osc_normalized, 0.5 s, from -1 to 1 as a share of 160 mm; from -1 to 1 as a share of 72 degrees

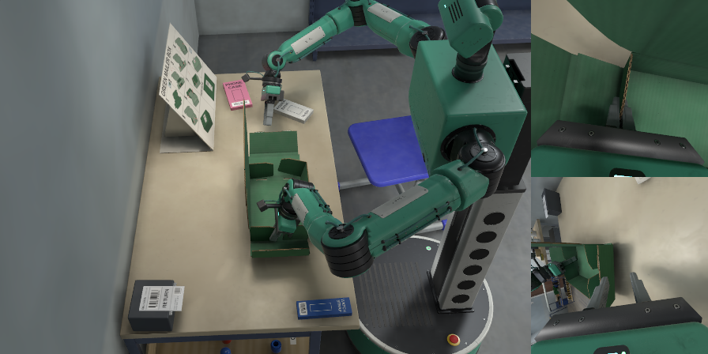R 574 -298 102, 15 68 -72, 15 -73 -67, 40. L 572 135 26, 36 1 -93, 1 -100 0, 2. Base. Camera 593 1193 1441, 0 -68 -74, -100 3 -3

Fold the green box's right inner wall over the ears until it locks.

[-0.001, -0.030, -0.070, 0.029, -0.004, 0.006, 0.28, 0.000, -0.002, 0.001, 0.000, 0.000, 0.000, 1.00, 0.000, 0.000, 0.000]
